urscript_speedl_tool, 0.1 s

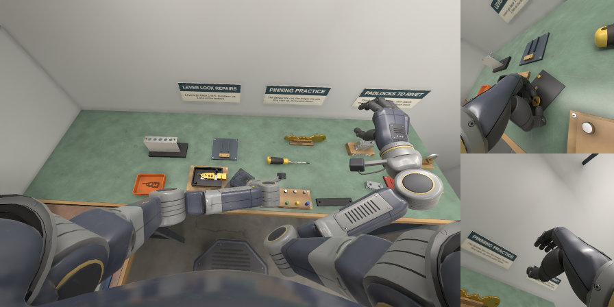R 382 385 357, 8 64 76, 7 -77 64, 50, tips 15 14 124, 21 79 126, 4 79 125, -12 80 122, -28 82 109. L 50 736 287, -8 100 0, 57 5 -82, 12, tips 17 -26 106, 18 -63 107, 6 -44 74, -10 -40 66, -21 -39 60. Base. Head 3 58. Camera 739, 0 85 53, 100 0 0

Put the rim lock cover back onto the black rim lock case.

speedl(in_tool([0.000, 0.000, 0.000, 0.00, 0.00, 0.00]), a=5) # right
rq_move(121) # right
set_thumb([0.000, 0.000, 0.000]) # right
set_index([0.000, 0.000, 0.000]) # right
set_middle([0.000, 0.000, 0.000]) # right
set_ring([0.000, 0.000, 0.000]) # right
set_little([0.000, 0.000, 0.000]) # right
speedl(in_tool([0.000, 0.000, 0.000, 0.00, 0.00, 0.00]), a=5) # left
rq_move(255) # left
set_thumb([0.006, -0.033, -0.020]) # left
set_index([0.015, 0.039, -0.030]) # left
set_middle([0.000, 0.000, -0.020]) # left
set_ring([0.000, 0.000, -0.020]) # left
set_little([0.000, 0.000, -0.020]) # left
set_base([0.000, 0.000, 0.00])
set_head([0.00, 0.00])
